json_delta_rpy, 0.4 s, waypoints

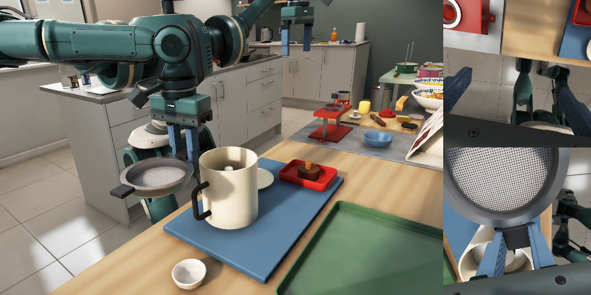R 420 -288 183, -1 -1 -100, -98 -22 1, 27. L 341 239 327, 0 0 -100, 0 -100 0, 110. Base. Camera 857 -612 424, -66 64 -39, 71 70 -6

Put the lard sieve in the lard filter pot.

{"right": {"position": {"x": 33.6, "y": 144.0, "z": 22.6}, "rotation": {"roll": 0.1, "pitch": -0.1, "yaw": -11.4}, "grip": 0.16}, "left": {"position": {"x": -0.1, "y": 0.0, "z": 0.3}}, "base": {"forward": -0.1, "left": -0.1, "turn_left": 0.0}}
